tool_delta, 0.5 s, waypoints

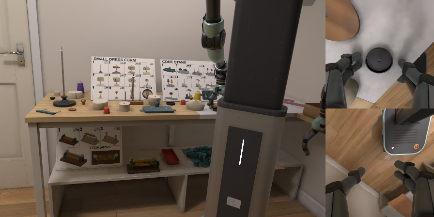R 625 384 852, 0 100 0, -88 0 47, 59, tips 0 -39 145, 12 38 146, -12 38 146. L 357 374 1413, 0 100 0, 68 0 -74, 75, tips 0 47 146, 12 -45 147, -12 -45 147. Base. Camera 1151, 2 27 96, 100 -6 0

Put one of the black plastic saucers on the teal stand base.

R500500500500500500501t500500500i500500500m500500500 L499500501500500500490t500495500i500505500m500505500 B500500500
